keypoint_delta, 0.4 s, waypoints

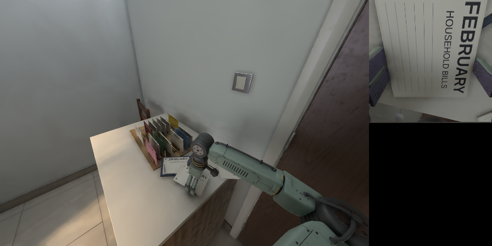R 53 539 375, -5 99 10, 50 -6 87, 105. Base. Camera 552, 0 50 86, 100 0 0

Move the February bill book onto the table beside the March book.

R500463501503499504497500495
